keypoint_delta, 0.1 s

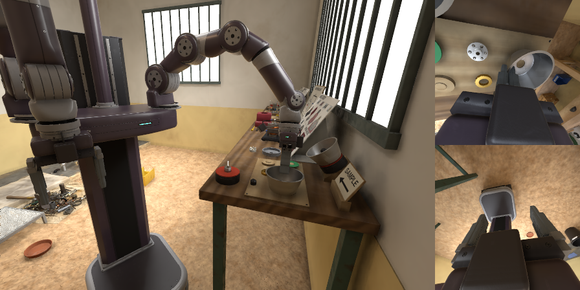R -315 229 382, 0 100 0, -77 0 -64, 94. L 222 279 587, -9 96 -26, -32 -28 -91, 5. Base. Camera 332, 0 31 95, 100 0 0

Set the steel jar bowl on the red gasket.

R500500500500500500500500500 L498470501501502504498499496 B500500500
